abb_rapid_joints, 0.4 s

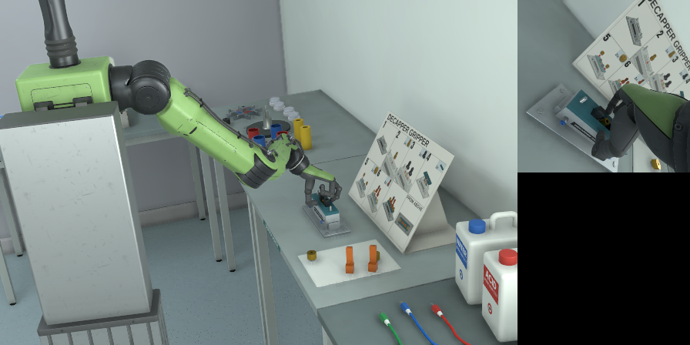R joints 9 40 67 -78 69, 391 -590 52, -22 -5 -97, 16 -99 1, 22, tips 17 21 107, 17 73 108, 6 45 63, -10 43 56. Torso joints 866. Base. Camera -1482 -344 979, 92 -3 -39, -7 -99 -10
MoveAbsJ [9.2,40.3,66.8,-78.5,68.7], vmax, fine, tool0;
g_MoveTo 22.2;
Set_thumb [17.3,21.5,106.6];
Set_index [17.2,72.6,107.9];
Set_middle [6.2,44.8,62.7];
Set_ring [-9.9,43.5,55.8];
Set_torso [865.6];
Set_base [0.0,0.0,0.0];

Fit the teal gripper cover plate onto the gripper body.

MoveAbsJ [9.1,40.2,66.7,-78.3,68.7], vmax, fine, tool0;
g_MoveTo 29.3;
Set_thumb [15.0,16.2,107.1];
Set_index [17.1,78.2,108.1];
Set_middle [6.2,44.8,63.6];
Set_ring [-9.9,43.0,56.8];
Set_base [-0.1,0.0,0.0];
